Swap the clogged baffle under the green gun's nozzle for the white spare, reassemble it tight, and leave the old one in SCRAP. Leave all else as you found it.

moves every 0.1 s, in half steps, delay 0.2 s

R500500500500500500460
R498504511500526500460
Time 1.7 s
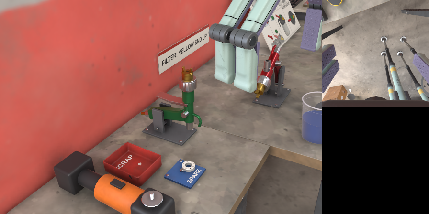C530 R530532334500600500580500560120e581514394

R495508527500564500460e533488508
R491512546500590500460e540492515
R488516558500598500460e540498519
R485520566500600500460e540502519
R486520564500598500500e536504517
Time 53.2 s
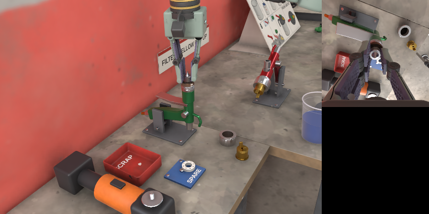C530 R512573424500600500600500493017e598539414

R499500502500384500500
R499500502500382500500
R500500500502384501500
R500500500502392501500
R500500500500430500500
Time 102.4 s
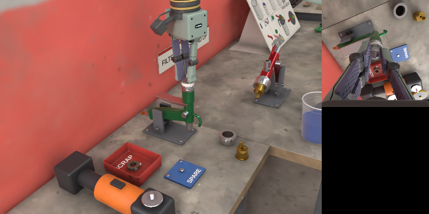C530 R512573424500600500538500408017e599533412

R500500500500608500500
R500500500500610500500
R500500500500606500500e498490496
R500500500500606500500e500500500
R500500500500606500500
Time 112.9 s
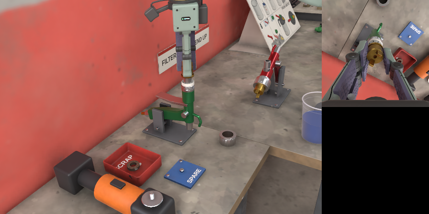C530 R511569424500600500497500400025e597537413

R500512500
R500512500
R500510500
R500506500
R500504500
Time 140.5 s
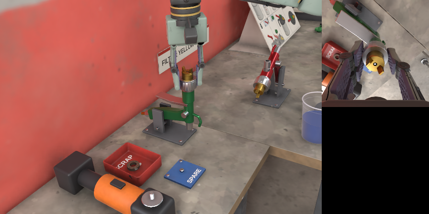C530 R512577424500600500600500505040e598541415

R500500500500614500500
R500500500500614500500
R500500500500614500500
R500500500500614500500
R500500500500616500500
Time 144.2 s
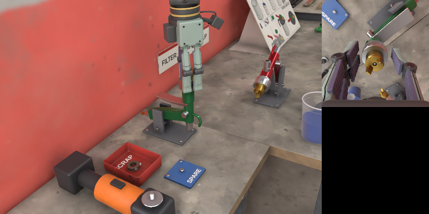C530 R512576424500600500477500597056e600525409

R501420498500488500514
R511420493500478500500
R524430484500470500500
R536452475500464500500e527498505
R542474469500464500500e537512516
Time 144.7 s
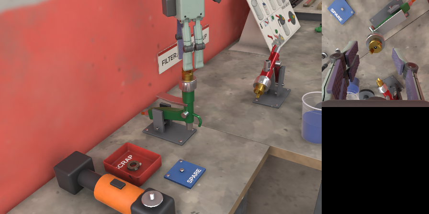C530 R513559423500600500465500594065e600518405

R536490475500466500500e533512515
R526494481500468500500
R513498489498478499500
hold
hold
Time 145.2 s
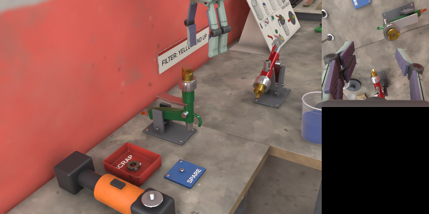C530 R522553417499600500439499579070e608520408

hold
hold
hold
hold
hold
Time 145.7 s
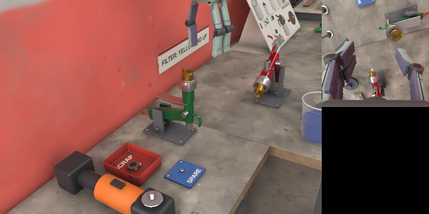C530 R522553416500600500437500578070e607521408

hold
hold
hold
hold
hold
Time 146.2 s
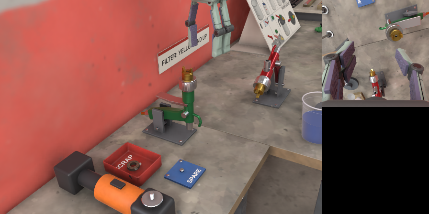C530 R522553416500600500438500578070e607521408

done
